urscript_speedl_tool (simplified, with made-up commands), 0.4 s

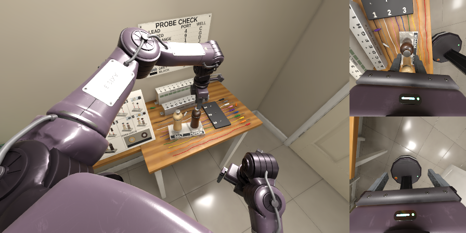R 220 588 154, 0 100 0, 84 0 -55, 110. L 118 534 540, 1 100 0, 9 0 -100, 34. Base. Head 33 49. Camera 753, 0 76 65, 100 0 0

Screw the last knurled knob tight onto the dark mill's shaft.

right: speedl(in_tool([0.000, 0.000, 0.000, 0.00, 0.00, 0.00]), a=5)
right: rq_move(0)
left: speedl(in_tool([0.011, 0.160, -0.092, 0.00, 0.01, 0.01]), a=5)
left: rq_move(84)
set_base([0.000, 0.000, 0.000])
set_head([0.00, 0.00])
